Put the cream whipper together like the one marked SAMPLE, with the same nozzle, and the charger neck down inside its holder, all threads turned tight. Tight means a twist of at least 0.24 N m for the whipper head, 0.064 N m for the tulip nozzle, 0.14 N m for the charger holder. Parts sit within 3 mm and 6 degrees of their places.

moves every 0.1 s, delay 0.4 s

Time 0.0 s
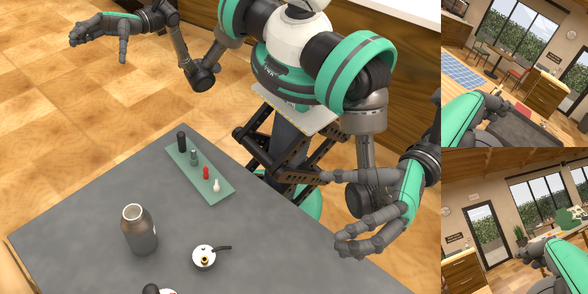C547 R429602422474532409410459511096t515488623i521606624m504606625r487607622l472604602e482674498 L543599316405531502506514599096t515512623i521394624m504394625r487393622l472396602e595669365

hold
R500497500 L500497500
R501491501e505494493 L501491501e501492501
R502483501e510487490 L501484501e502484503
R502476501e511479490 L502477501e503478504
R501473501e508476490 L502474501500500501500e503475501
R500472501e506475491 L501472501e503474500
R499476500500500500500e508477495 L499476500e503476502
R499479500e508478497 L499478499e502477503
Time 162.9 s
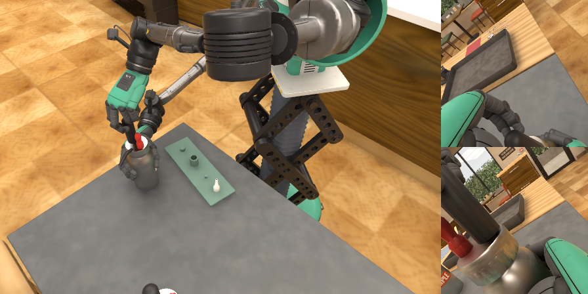C547 R450675390545526415412500453048t516514623i521576625m505577625r488582621l474587608e505639500 L445638399501600500570499572017t516468623i523436625m505436624r490459557l478459552e513558351

L498499499500545500500
L498499499501540501500
L498499499501536501500
L497499498501535500500e501510498
L497499498500535500500e497523497
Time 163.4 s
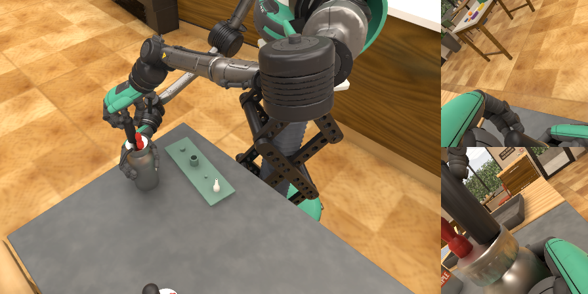C547 R450675391545526415412500453048t516514623i521576625m505577625r488582621l474587608e505639500 L446638399501600499599499488017t516468623i523436625m505436624r490457556l478458551e529563340

L498500499501536500500e494529500
L499500499501540499500e487529504
L499501500500546499500
L498501501500549499500
L498501501501548499500
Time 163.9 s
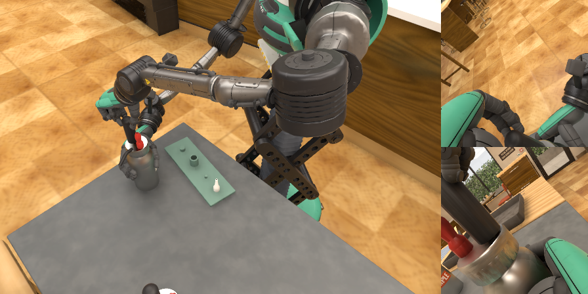C547 R450675391545526415412500453048t516514623i521576625m505577625r488582621l474587608e505639500 L445638399500600499570499428017t516468623i523436625m505436624r490457556l478458551e530571338

L499501501501540499500t502464482i497521492
L500501501500528499500
L500501501500516499500e486499511
L500501501500507499500
hold
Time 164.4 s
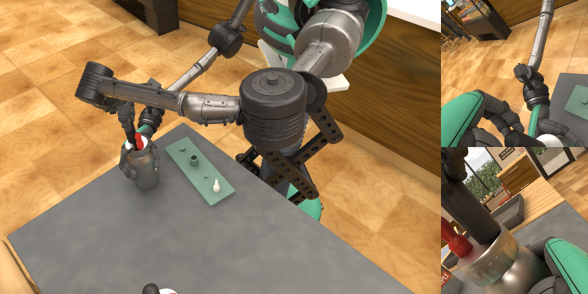C547 R450675391545526415412500453048t516514623i521576625m505577625r488582621l474587608e505640501 L445638399499600500495500400017t516468623i523435625m505436624r490457556l478458551e516579346

hold
Lt501472488i498516495m500513495
Lt500490497i499506498m500505498
Lt500501500i500499500m500499500
L499501501500499499500t500501500i500499500
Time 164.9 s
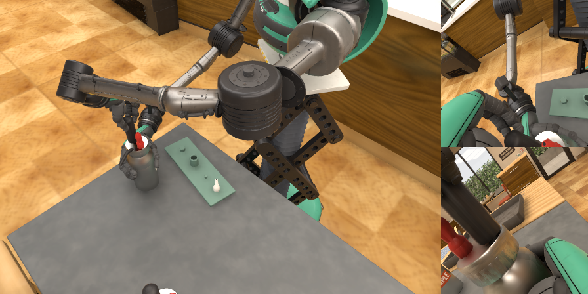C547 R450675391545526415412500453048t516514623i521576625m505577625r488582621l474587608e505639500 L445638399499600500474500403018t516468623i523435625m505436624r490457556l478458551e513578349

L499500501500496499500t500501500i500498500m500498500
L499500501500493499500t500501500i500498500m500498500
L499499501500491500500t499506500i500494500m500494500r500501501l500501501
L500499501501492500500t499510500i500491500m501493501r500501502l500500503
Rm500485495l499499501 L500499500501495500500t499510500i500494500r500502506l500501504
Lt499505501i500499501r500501504l501502506
Lt500501501r500502506l501502503
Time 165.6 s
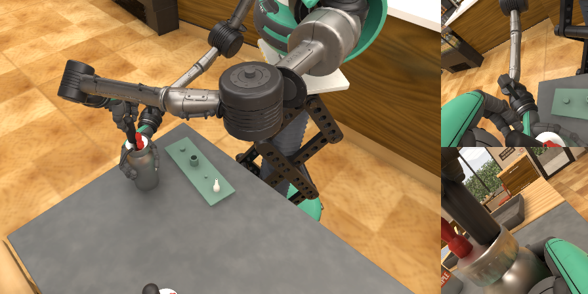C547 R450675391545526415412500453048t516514623i521576625m505577625r488582621l474587608e505639500 L445638399500600500483500402026t516473624i524431625m505432624r490457556l478458551e514578348

Rl500501500 Li500501500r500501505l500500502
Lt500496500i500503500m501502500l501501503
Lt500491500i500508500m501508500
Rt502540490r500493499l499496501 Lt500488500i500512500m500511500r500500501
Lt500488500i500511500m500511500
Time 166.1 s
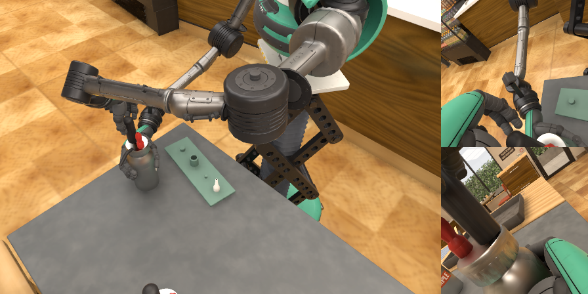C547 R450675391545526415412500453048t516514623i521576625m505577625r488582621l473588609e505639500 L445638399500600500487500401039t515481624i524427626m506427625r490460564l478460557e515578347

Rl499498501 L500500499499501500500t500494499i500504499m500502499
Lt501486495i499507497m500504497r500500497l500500498
L500501499500501500500t503476490i498512495m499508495
Rl501500500 Lt503476490i498513495m499510495r500500497l501500497
L500500500500501500500t503476491i497515495m499512496r500500497l501499497
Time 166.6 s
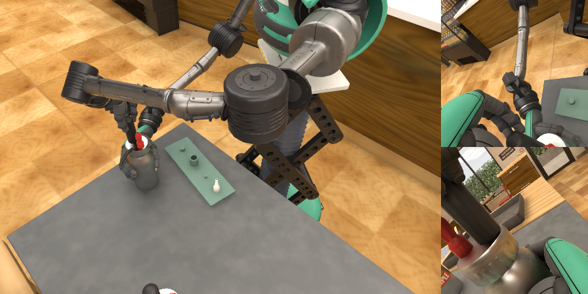C547 R450675391545526415412500453048t516514623i521576625m505577625r488582621l473587609e505639500 L445638399500600500486500401021t515472625i524435626m507437626r490460566l479461560e515578347

L500500500500504500500r500500497
L500500500500509500500i497515495m500511496r500500497l500500498
L500500500500518500500r500500497l500500498
L500501500499526500500
L500501500499530499500r500499497l500499498e478499521
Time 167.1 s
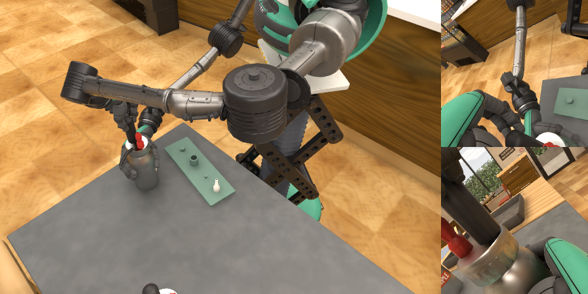C547 R450675391545526415412500453048t516514623i521576625m505577625r488582621l473588609e505639500 L445638399500600500483500401018t515469624i524435625m505437624r490460561l479460556e514579347

L500501500499531499500
L500501500499530500500
L500501500500527500500t501476491m500509496r499499499l500499499
L500501500499525500500
L501501500499523500500t498476491m500508497r500499499l500499499e488496515
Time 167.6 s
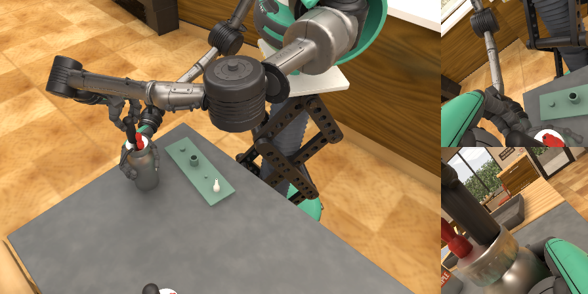C547 R450675391545526415412500453048t516514623i521576625m505577625r488582621l473588609e505639500 L445638399500600500442500418018t516470624i523435625m506438624r490459558l479460553e505579356

L500501499499517499500
L500501499499511499500
L500501499500506500500t495476491r500499499
hold
hold
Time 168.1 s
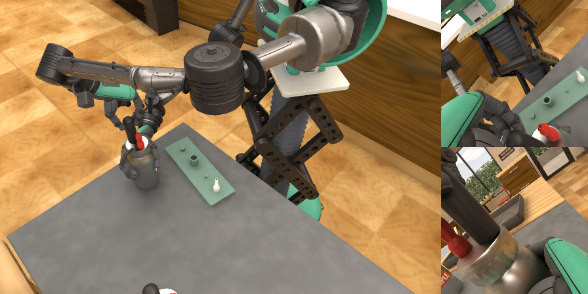C547 R450675390545526414411500454048t516514623i521576625m505577625r488582621l473588609e505640501 L445638399500600500414500449018t519470624i523435625m505439624r490458556l478458551e498578364

L500501499499504500500t493476491
L500501499499509500500
L500501499499511500500
Rl501500500 L500501499500511500500
Lt492476490
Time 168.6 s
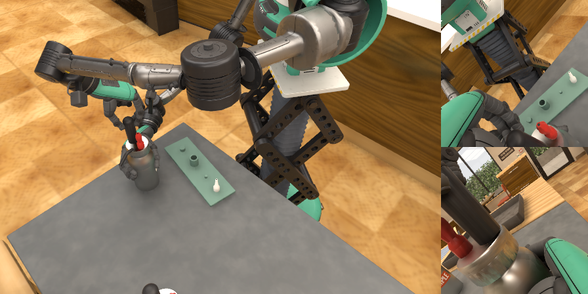C547 R450675390545526414411500454048t516514623i521576625m505577625r488582621l473588609e505640501 L445638399500600500411500455018t519470624i523435625m505439624r490457556l478458551e497578365

hold
hold
L500501500499506500500t492476491i499515495m501507497
L500501500499511500500
L500501499500513500500t491476490
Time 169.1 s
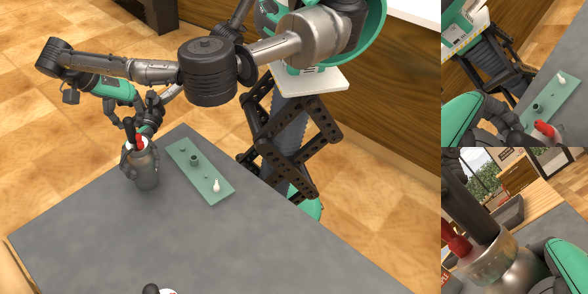C547 R450675390545526414411500454048t516514623i521576625m505577625r488582621l474589609e505640501 L445638399500600500405500467018t518470624i523435625m505439624r490457556l478458551e496578367

L500501499500512500500
L500501499499508500500
Lt498478492i498516495m500505498
Lt506483495i498517495m500504499
Lt513486496i498514496m499505498
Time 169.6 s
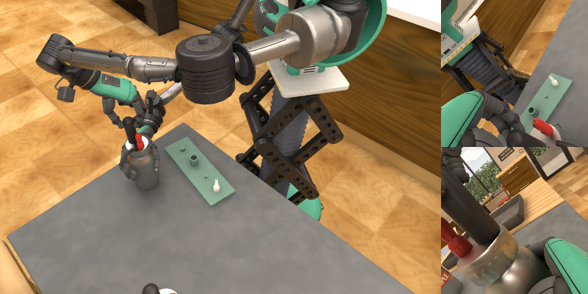C547 R450675390545526414411500454048t516514623i521576625m505577625r488582621l474589609e505640501 L445638399500600500402500482016t512469623i524435625m506440623r490457556l478458551e495578369

hold
Lt511496500i498505499m500496501r500501502l500501501
L499501498500498500500t508515504i500491501m501482504r500501504l501502503
L499501498500497500500t506528504i501481500m501477504r500502508l501502507
L499501498500496501500t507531503i501480499m500477502r500501505
